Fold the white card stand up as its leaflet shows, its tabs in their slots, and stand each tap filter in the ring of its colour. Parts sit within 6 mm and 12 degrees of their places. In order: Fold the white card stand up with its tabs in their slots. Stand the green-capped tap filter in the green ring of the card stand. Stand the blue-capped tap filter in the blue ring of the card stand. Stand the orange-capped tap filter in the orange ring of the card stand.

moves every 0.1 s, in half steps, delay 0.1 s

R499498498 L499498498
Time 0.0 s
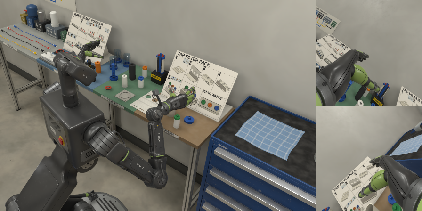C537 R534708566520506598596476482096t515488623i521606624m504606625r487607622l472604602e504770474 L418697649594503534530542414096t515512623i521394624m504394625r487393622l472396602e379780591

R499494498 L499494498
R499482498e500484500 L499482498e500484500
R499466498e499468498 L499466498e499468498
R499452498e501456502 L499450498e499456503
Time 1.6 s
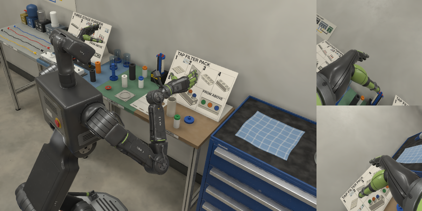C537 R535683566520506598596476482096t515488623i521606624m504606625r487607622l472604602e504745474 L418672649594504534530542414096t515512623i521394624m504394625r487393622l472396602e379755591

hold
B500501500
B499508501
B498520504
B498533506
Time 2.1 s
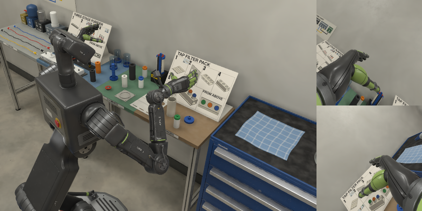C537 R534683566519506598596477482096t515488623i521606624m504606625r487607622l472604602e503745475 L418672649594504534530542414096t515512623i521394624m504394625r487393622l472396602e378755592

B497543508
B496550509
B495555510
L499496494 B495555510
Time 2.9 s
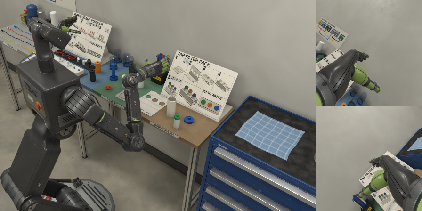C537 R500683601514506599596476487096t515488623i521606624m504606625r487607622l472604602e475745507 L379672678592503539534542416096t515512623i521394624m504394625r487393622l472396602e344755618

B499510501
hold
hold
hold
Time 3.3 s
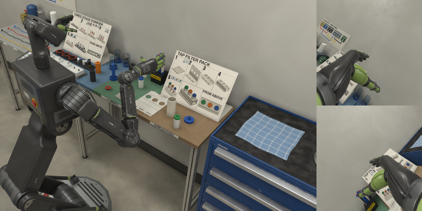C537 R496683606514506599596476488096t515488623i521606624m504606625r487607622l472604602e471745511 L375672682592504540535542416096t515512623i521394624m504394625r487393622l472396602e339755622

hold
hold
hold
hold
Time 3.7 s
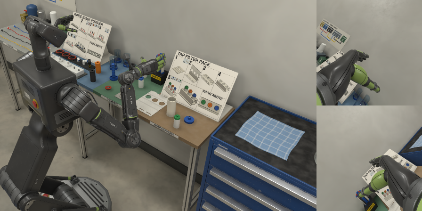C537 R496683605514506599596476488096t515488623i521606624m504606625r487607622l472604602e471745512 L375672681592504540535542416096t515512623i521394624m504394625r487393622l472396602e339755621

hold
hold
Lt514491502i501494498m500497500
Lt545465498i502482491m500486497r499494498l499499499
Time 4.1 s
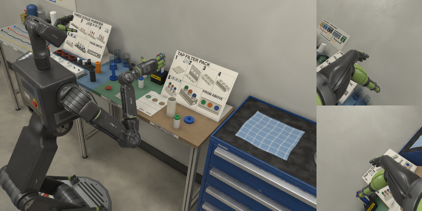C537 R496683605514506599596476488096t515488623i521606624m504606625r487607622l472604602e471745512 L375672681592504540535542416096t515512623i521394624m504394625r487393622l472396602e339755621

Lt560434481i504473484m500477494r498484493l497496498
Lt543413461i505469477m500465485r496469482l493489492
Lt504416453i504480483m500470483r496475485l489481483
Lt481443466i502489489r497479484l491487487
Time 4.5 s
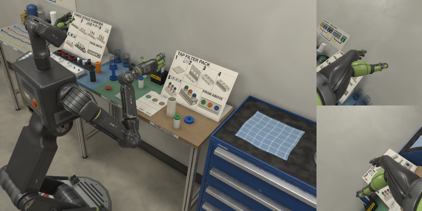C537 R496683605514506599596476488096t515488623i521606624m504606625r487607622l472604602e471745512 L375672681592504540535542416069t576454609i525369610m504370619r486377615l469393601e339755621

Lt479471482m501489489r498489490l495493492
Lt488490495i500496495m501494494l498497496
Lt494497500r500498497
Rt515509502i501506498m500502500 Lt497499500i500496496
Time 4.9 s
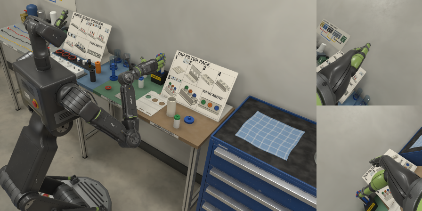C537 R496683605514506599596476488096t515488623i521606624m504606625r487607622l472604602e471745512 L375672681592504540535542416027t558397574i526361602m504348603r482355598l461381591e339755621

Rt545536498i502518491m500514497r499507498l499501499
Rt560566481i504527484m500523494r498516493l497504498 Ll499496495
Rt543587461i505531477m500535485r496531482l493511492 Li500497496
Rt504584453i504520483m500530483r496525484l489519483
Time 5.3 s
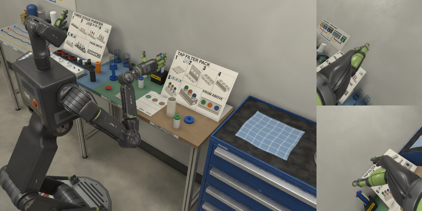C537 R496683605514506599596476488087t557517622i523621617m504619623r487613620l471604603e471745512 L375672681592504540535542416028t555396574i526358599m505347602r482355597l461381590e339755621

Rt481556466i502510490r497521484l491513487
Rt478527485i501505495m501511490r498510490l495507492 Li501497496
Rr499506494l498503496
Rt494503499m500504496 L501500497
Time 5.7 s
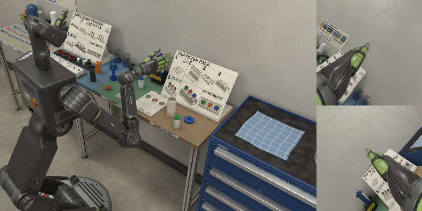C537 R496683605514506599596476488028t561600576i526638603m504649606r483643600l462619591e471745512 L375672681592504540535542416028t555396574i526358599m505347602r482355597l461379588e339755621

R498506496493496499500i500503496m500502498r500501499 L519510493502502508500
R496514495485490496500i500503496 L542522487506506517500i500498498
R495520494480484494500l499504495 L566536480507510525500
R495524494475478494500 L581546475508512532500i500498497
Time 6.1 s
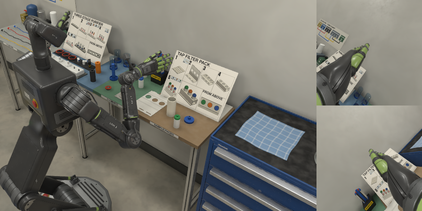C537 R495685605511511599596475493029t555604575i527641600m504653602r482645597l461619590e473743509 L379675680592509538531545416029t555396574i527357598m505347602r482355597l461379588e339756620

R495528494471478494500 L587550475509512533500i500498497
R493528494470478492500 L589550474509512533500i500500499
R493528494470478492500 L589552474509514533500i500501501
R494528496471478494500e532450459 L587552473509514533500
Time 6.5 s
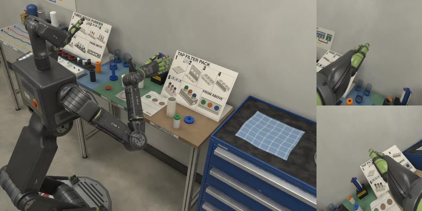C537 R494692604496531595595470514029t555603575i527641600m504654602r482645597l461621588e480736498 L398687675590529531511556418030t555396574i527355595m505347602r482355597l461379588e338758617

R492528497471478494500 L584552467509512533500
R491528495472478493500 L581552465509512533500
R491528495472478493500 L577554457509514533500
R492528497470478492500 L577554451509512533500
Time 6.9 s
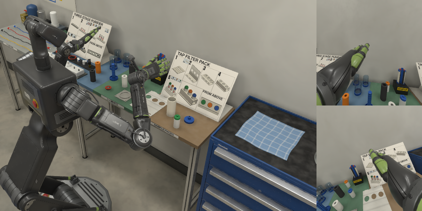C537 R492699604483551584589471535029t555603575i527642600m504654602r482645597l461621588e486726491 L417699668583549526488561422029t555396574i527357597m505347602r482355597l461379588e340757617

R490528498470478492500 L572554447509512529500
R490528498472478493500i500504496 L569554444508512527500
R490528498472478493500 L564556439508510527500
R491528500470478492500 L563554436507510525500
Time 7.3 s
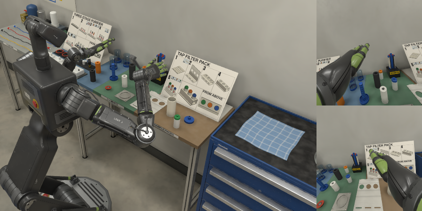C537 R490707603474569567580476555029t555603575i527642599m504654602r482645597l461621588e489718490 L433713657572565523467561428029t555396574i527357597m505347602r482355597l461379588e346758616

R491528500470478492500i500499500 L558554431505510524500e522498501
R489528501471478494500 L555556428505508524500e519494507
R487530501472478493500i500499501 L552556427507508523500e521490512
R487530501472478491500 L550554424507510523500e527488516
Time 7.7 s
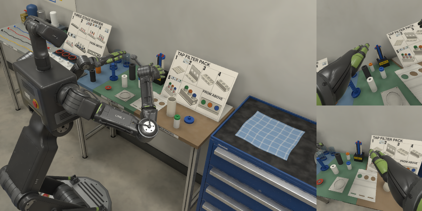C537 R489714602469583545569487571030t555603575i527643597m504654602r482645597l461621588e492714495 L446726642560577522451557433029t555396574i527357597m505347602r482355597l461379588e352758615

R489528501470478492500 L549554424507510523500e534486517
R488526503471478494500 L550554422506510522500e542480520
R489526505472480493500l500499500 L549554424506510522500e547472525
R492526506472480491500 L545558426507508523500e552480507
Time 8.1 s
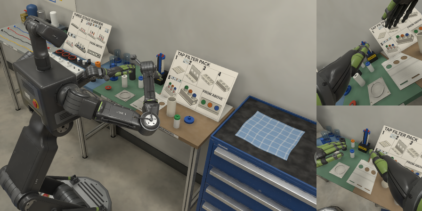C537 R487722602468592520555501583030t555603575i527643597m504654602r482645597l460621588e493711503 L457738626547585523438550440029t555396574i527357597m505347602r482355597l461379588e359755618

R493526510472478491500 L540562430505508520500e545494479
R493528512472478493500l499504495 L534568436503508516500e534506464
R493540519475484498500 L525572444502504510500e515512462
R496554530479492503500 L514574454500502504500e499516465
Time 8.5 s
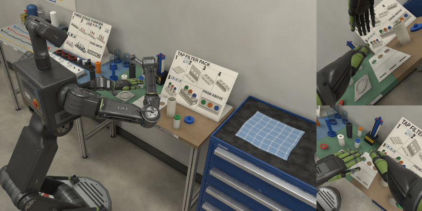C537 R486728603472596495542517589030t555603575i527643597m504654602r482645597l461619590e494708513 L466753611534591524427542446029t555396574i527357597m505347602r482355597l461379588e368753615

R505560544484496508500 L508576461e490518469
R512560554485500509500 L504578465e486518471
R511550552487500510500 L502568471e489514476
R509538542492500506500 L501550478
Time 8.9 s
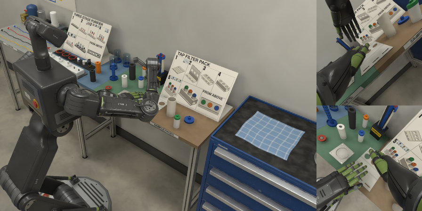C537 R487741611466592480537532587030t555603575i527643597m504654602r482645597l460621588e490710526 L469770602532591524426540446029t555396574i527357597m505347602r483355597l461379588e367757608

R505520524496502502500 L500528487
hold
L497498499
R497498499
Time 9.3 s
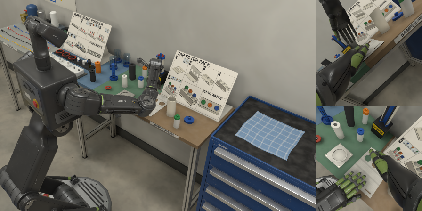C537 R489747617463590476536537586030t555603575i527643597m504654602r482645597l460621588e488710533 L470777599533591524426540446029t555396574i527357597m505347602r483355597l461379588e366758605

R497500499500500500500
hold
hold
hold
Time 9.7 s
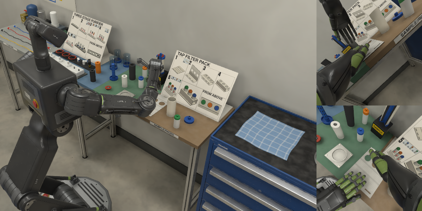C537 R489747617463590476536537586030t555603575i527643597m504654602r482645597l460621588e488711533 L470777599533591524426540446029t555396574i527357597m505347602r483355597l461379588e366758605

R496494500
L496496500
R496494502l500499500
L496496502
hold
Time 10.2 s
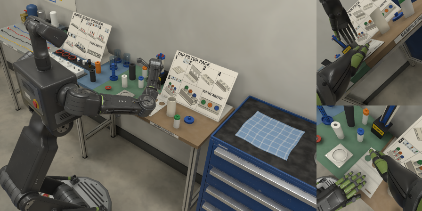C537 R488746617463590476536537586030t555603575i527643597m504654602r482645597l460621588e488710533 L469777599533591524426540446029t555396574i527357597m505347602r483355597l461379588e366758605

Rl499504495
L497506499
R496502502498500501500 L496522500
R497502504497500504500 L496536500
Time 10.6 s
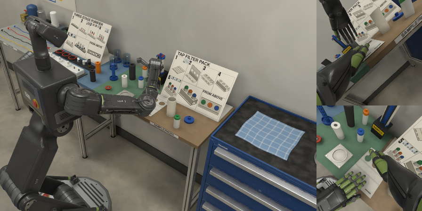C537 R488746617463590476536537586030t555603575i527643597m504654602r482645597l461620589e488710534 L469777599533591524426540446029t555396574i527357597m505347602r483355597l461379588e366758605

R498500505494500505500 L496540500
R500498504494500505500 L495532498
R499498503494500505500 L494518496
R499498503494500505500 L489514492500500500500r500501502
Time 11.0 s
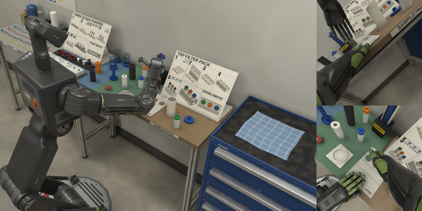C537 R488747618460588473534541584030t555603575i527643597m504654602r482645597l460621588e487709537 L469785599533591524426541447030t555396574i527356596m505346601r482355597l460378587e364759604

R499500503494500505500 L482512480r500501502
R501502502493500503500 L471510467i500502503m499502503r500502503l500499498e487506491
R501500502493500503500 L463508458i500503503m499503504r500502502l500500498
R499500503494500505500 L462508456m500504505r500503503l500503502
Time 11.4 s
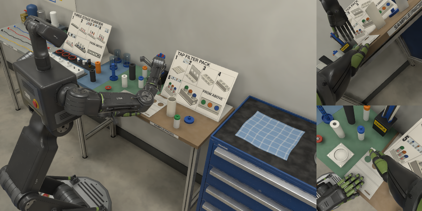C537 R489747618457584469533547582030t555603575i527643597m504654602r482645597l460621588e485708540 L466786595535590525427543447032t555396574i527354594m504344599r482353595l460377585e361760603

R499500503495500504500 L467510462498500501500i500502502l499500498
R499500503495500504500 L477514473502500499500i500504504r500503504l499500498
R500500500495500504500 L489522492510498493500m500504504l500499497
R500500500495500503500 L502526504516498488500i501504505m500504505r500503504l500499497
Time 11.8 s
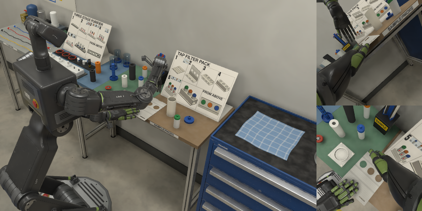C537 R489748618454581465531552580030t555603575i527643597m504654602r482645597l460621588e484707544 L461786588536589527428545448031t555396574i526355595m504345600r482354596l460377586e357762599

R500500500495500503500 L505530511521500484500m500504505r500502503l500499496
R498502501 L505530511523502483500r500503503l500499496
R497502499 L505526511520502486500i501505506m500503503r501503503l500500497e507496506
R497500499498500501500 L504520509515500489500m500504504r501504504l499499496e511496504
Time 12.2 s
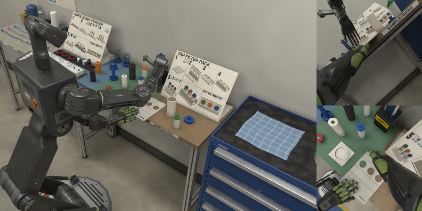C537 R489748619452579462529555578030t555603575i527643597m504654602r482645597l460621588e482706546 L462790591548577542435563457030t555396574i527355594m504346602r482355597l460376583e356762599

R499500498l500499500 L504518509513500490500i501506507m500503503r501502502l500501503
R497500499 L505518511514500491500
R497500499 L505518511514500491500i501506507
R497500499l499504495 L505516511515500491500i501507508
